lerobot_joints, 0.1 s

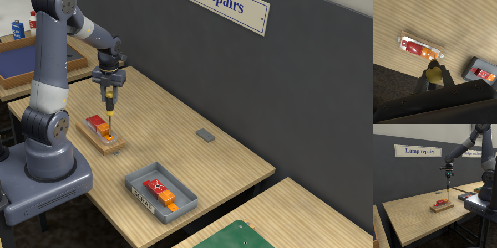R joints -24 19 108 0 53 165, 370 139 228, 0 0 -100, 63 -78 0, 31. Torso joints 588. Base. Camera -383 -1091 1136, 56 60 -57, 76 -64 8
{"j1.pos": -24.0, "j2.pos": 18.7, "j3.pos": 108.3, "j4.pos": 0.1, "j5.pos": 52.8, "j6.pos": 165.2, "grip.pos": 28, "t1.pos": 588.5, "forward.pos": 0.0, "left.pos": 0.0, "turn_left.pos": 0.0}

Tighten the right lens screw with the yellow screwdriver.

{"j1.pos": -24.1, "j2.pos": 17.9, "j3.pos": 107.9, "j4.pos": 0.1, "j5.pos": 54.1, "j6.pos": 161.1, "grip.pos": 20, "t1.pos": 588.4, "forward.pos": -0.2, "left.pos": -0.2, "turn_left.pos": 0.0}
